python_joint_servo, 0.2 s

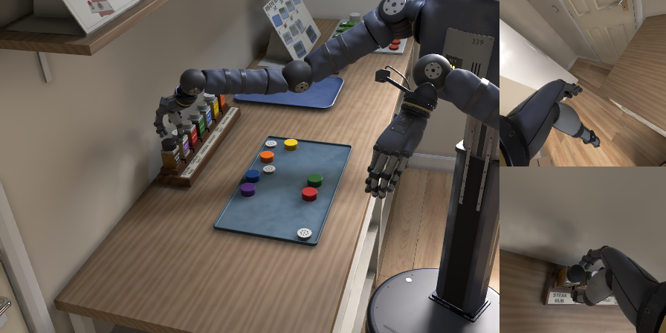R joints 46 38 3 49 -7 -79 55, 574 -674 1026, 0 0 -100, 15 -99 0, 54, tips 15 12 124, 24 81 125, 6 81 125, -10 40 62, -21 39 56. L joints 76 29 -63 107 48 -98 64, 566 83 1205, 0 0 -100, -100 0 0, 96, tips 15 12 123, 21 -106 124, 4 -106 125, -13 -107 122, -28 -104 102. Torso joints 846. Base. Camera 1422 618 1882, -56 -63 -54, -71 70 -7
right.servo_j([0.800, 0.658, 0.059, 0.852, -0.126, -1.383, 0.959])
right.gripper.move(0.054)
right.move_thumb(0.015, 0.012, 0.124)
right.move_index(0.024, 0.081, 0.125)
right.move_middle(0.006, 0.081, 0.125)
right.move_ring(-0.010, 0.040, 0.062)
right.move_little(-0.021, 0.039, 0.056)
left.servo_j([1.331, 0.507, -1.105, 1.863, 0.838, -1.718, 1.115])
left.gripper.move(0.096)
left.move_thumb(0.015, 0.012, 0.123)
left.move_index(0.021, -0.106, 0.124)
left.move_middle(0.004, -0.106, 0.125)
left.move_ring(-0.013, -0.107, 0.122)
left.move_little(-0.028, -0.104, 0.102)
torso.move(0.846)
base.move(0.000, 0.000, 0.000)

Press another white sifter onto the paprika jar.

right.servo_j([0.669, 0.641, 0.057, 1.112, -0.075, -1.517, 0.968])
right.gripper.move(0.046)
right.move_thumb(0.015, 0.017, 0.124)
right.move_index(0.024, 0.079, 0.125)
right.move_middle(0.006, 0.079, 0.125)
right.move_ring(-0.010, 0.040, 0.066)
right.move_little(-0.021, 0.039, 0.059)
left.servo_j([1.330, 0.508, -1.106, 1.864, 0.836, -1.716, 1.116])
